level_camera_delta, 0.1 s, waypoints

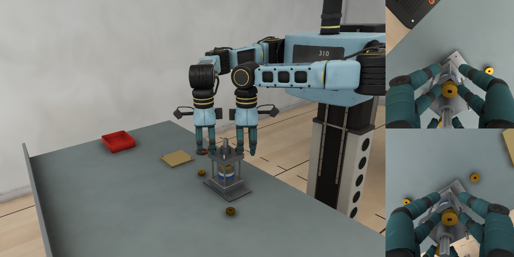R 18 385 808, 0 100 0, 2 0 100, 25, tips 19 -21 131, 19 20 131, -19 21 131, -19 -21 131. L 137 386 787, 0 100 -1, -11 -1 -99, 25, tips 18 21 131, 19 -21 131, -19 -18 130, -19 18 130. Base. Camera 530, -2 37 93, 100 6 0

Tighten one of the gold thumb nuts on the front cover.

R503500488500423500499t500500500i500501500m500500500r500500500 L498500511500428500499t500500500i500500500m500506498r500494498 B500500500
